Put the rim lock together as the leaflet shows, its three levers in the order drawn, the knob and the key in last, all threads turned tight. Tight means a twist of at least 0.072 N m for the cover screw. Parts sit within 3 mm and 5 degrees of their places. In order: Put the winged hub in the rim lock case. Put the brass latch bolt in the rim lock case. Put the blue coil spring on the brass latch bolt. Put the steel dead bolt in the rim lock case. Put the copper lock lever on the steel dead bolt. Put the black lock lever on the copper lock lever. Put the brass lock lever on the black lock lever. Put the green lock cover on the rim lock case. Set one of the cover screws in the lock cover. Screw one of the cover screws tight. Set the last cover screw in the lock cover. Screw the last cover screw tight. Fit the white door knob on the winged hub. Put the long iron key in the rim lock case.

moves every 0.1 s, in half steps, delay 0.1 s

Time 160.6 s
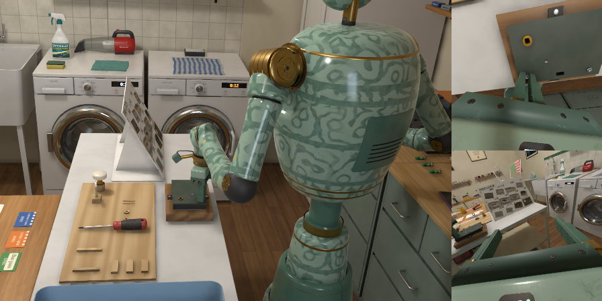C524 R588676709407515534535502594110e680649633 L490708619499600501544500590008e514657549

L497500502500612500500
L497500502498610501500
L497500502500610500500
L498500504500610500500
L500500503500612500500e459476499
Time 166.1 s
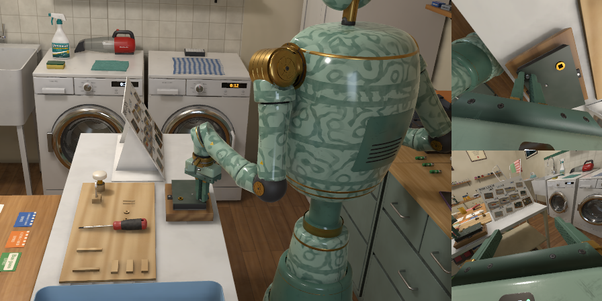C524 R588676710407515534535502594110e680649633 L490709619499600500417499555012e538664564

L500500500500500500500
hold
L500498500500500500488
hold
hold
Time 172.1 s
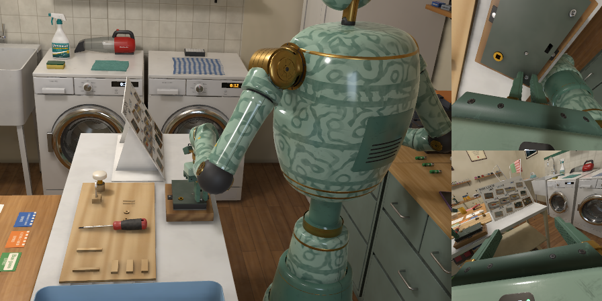C524 R588676710407515534535502594110e680649633 L490708619499600501580500560016e503651547

L500498500498388501500
L501500502501390502500
L501500502501390502500
L500500500500390500500e570528529
L500500500500388500500
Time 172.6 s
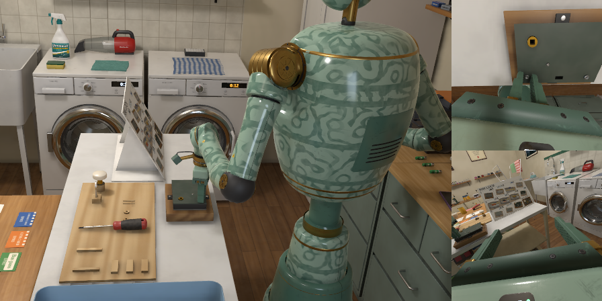C524 R588676709407515534535502594110e680649633 L490708619499600501491499600016e519659552

L501500502498388501500
L501500502498390501500
L501500502501398502500e578516556
L500500500501434502500
L500498500
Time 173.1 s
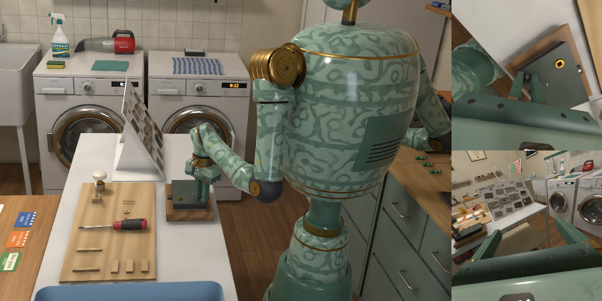C524 R588676710407515534535502594110e680649633 L490709619499600501417499556016e538664564

L498498501498496501500
L500500500498500501496
hold
L500500500500502500500
hold
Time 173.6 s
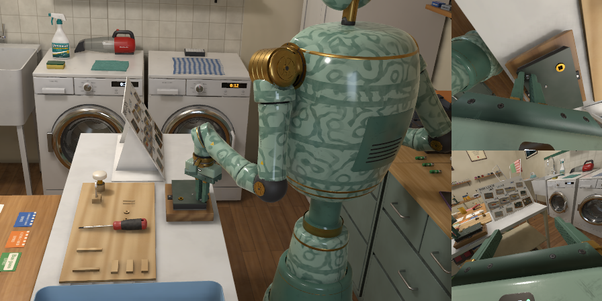C524 R588676710407515534535502594110e680649633 L490709619499600500416499554012e538664564

hold
L500500500500500500488
hold
hold
hold
L502500499500508500500
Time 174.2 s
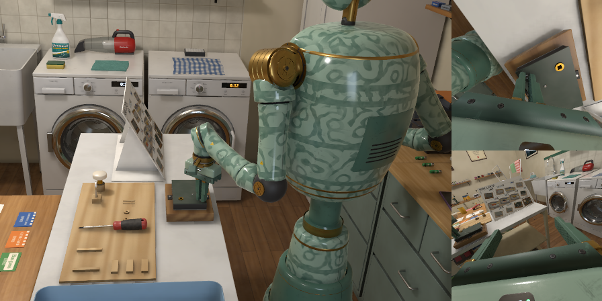C524 R588676710407515534535502594110e680649633 L490709619499600500416499554008e538664564

L502500499500546500500
L502500499500586500500
L502500499500606500500
L499500498499610498500e421478450
L499500498499610498500
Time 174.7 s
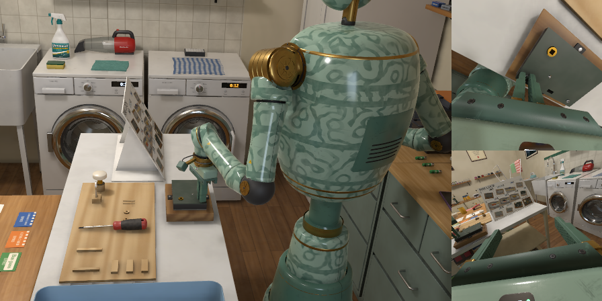C524 R588676709407515534535502594110e679649633 L490709619498600501473499596008e525661554

L499500498499610498500
L499500498500610500500
L497500500500612500500
L498500501498612501500
L498500501498610501500
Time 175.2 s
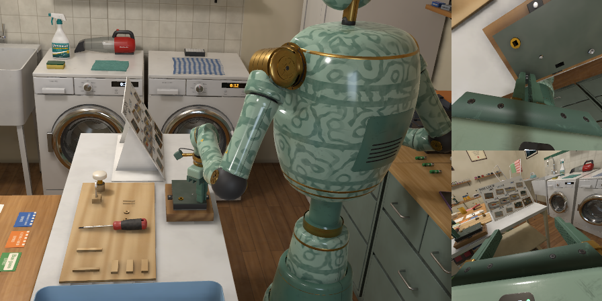C524 R588676709407515534535502594110e679649633 L490709618499600501568501573008e506653547

L498500501499610498500e450474493
L498500501499610498500
L498500501500612500500
L498500501500612500500e462476499
L500500503500610500500
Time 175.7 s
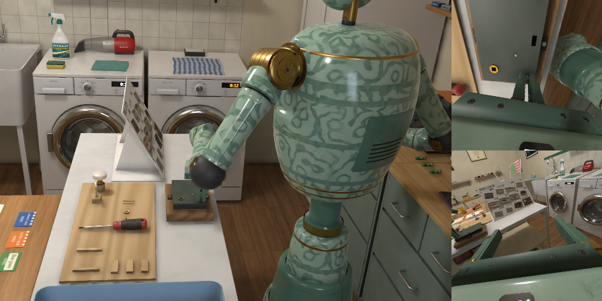C524 R588676709407515534535502594110e679649633 L490709618499600500598501481008e494646546

L501500502500612500500
L501500502500612500500
L501500502499612498500e474480505
L501500502499610498500
L501500502499610498500
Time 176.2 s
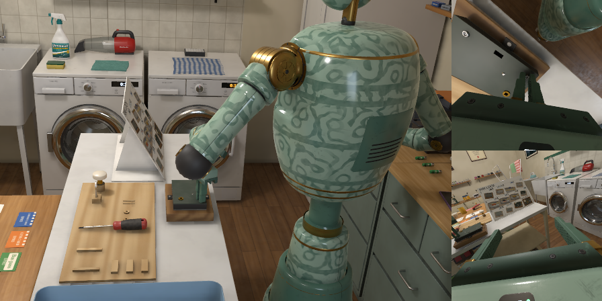C524 R588676709407515534535502594110e679649633 L490709619498600500535501406008e486640548

L503498500500610500500
L502498499500612500500e481484505
L502498499499612498500
L500498500499612498500
L499498498500612500500
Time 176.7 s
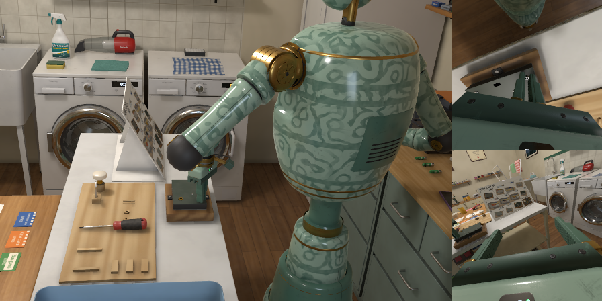C524 R588676709407515534535502594110e679649633 L490709619499600500439499421008e480635550

L497498500500604500500
L498498501500566500500e494496502
L500498500500526500500
hold
hold
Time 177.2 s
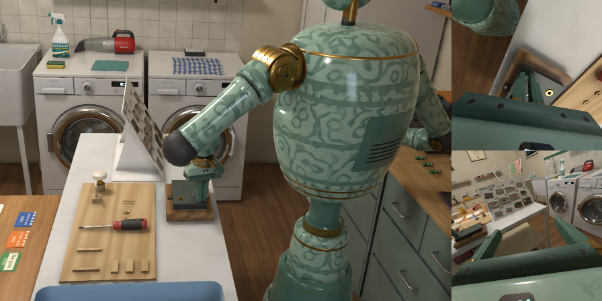C524 R588676709407515534535502594110e680649633 L490709619499600501408499460008e478634550

L499498498498500501510
L499498498498500501508
hold
hold
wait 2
L492470503503492500500
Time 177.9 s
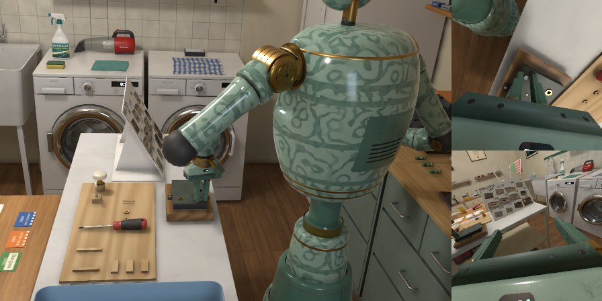C524 R588676710407515534535502594110e680649633 L490709619498600500408498460016e478634550

L485442507506482505540
L470448510512466509540
L460470513515454513540
L454488513519450515518
L455496514522450516500
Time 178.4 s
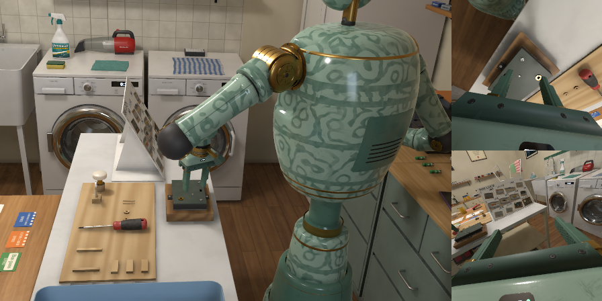C524 R588676710407515534535502594110e680649633 L482699621488599510425498433064e475628547

L454500515523448513500
L454500515524446512500e517510487
L449500516525446509500e519516488
L447500516523444507500
L445500517522442503500
